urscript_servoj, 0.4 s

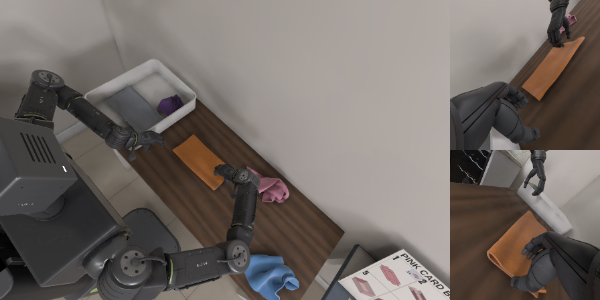R joints 52 36 -66 73 101 -63 -73, 523 -125 831, -1 8 -100, -4 100 8, 41, tips 12 12 104, 18 66 105, 3 67 105, -11 67 102, -23 68 92. L joints 58 65 -98 139 8 -64 80, 388 167 886, 11 -2 -99, -96 24 -12, 45, tips 12 -10 104, 18 -68 105, 3 -68 105, -11 -69 102, -24 -70 92. Torso joints 758. Base. Camera 188 -304 1828, 40 24 -89, 70 -70 13
servoj([0.8990, 0.6215, -1.1521, 1.2658, 1.7608, -1.1011, -1.2684]) # right
rq_move(124) # right
set_thumb([0.012, 0.012, 0.104]) # right
set_index([0.018, 0.066, 0.105]) # right
set_middle([0.003, 0.067, 0.105]) # right
set_ring([-0.011, 0.067, 0.102]) # right
set_little([-0.023, 0.068, 0.092]) # right
servoj([1.0152, 1.1410, -1.7092, 2.4249, 0.1438, -1.1092, 1.4013]) # left
rq_move(112) # left
set_thumb([0.012, -0.010, 0.104]) # left
set_index([0.018, -0.068, 0.105]) # left
set_middle([0.003, -0.068, 0.105]) # left
set_ring([-0.011, -0.069, 0.102]) # left
set_little([-0.024, -0.070, 0.092]) # left
set_torso([0.758])
set_base([0.000, 0.000, 0.0000])

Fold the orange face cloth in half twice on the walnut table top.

servoj([0.8763, 0.5976, -1.1515, 1.2166, 1.7580, -1.0865, -1.3106]) # right
set_little([-0.023, 0.069, 0.092]) # right
servoj([1.0282, 1.1452, -1.7331, 2.4256, 0.1267, -1.0984, 1.4127]) # left
rq_move(111) # left
set_thumb([0.013, -0.011, 0.104]) # left
set_index([0.018, -0.067, 0.105]) # left
set_little([-0.023, -0.070, 0.092]) # left
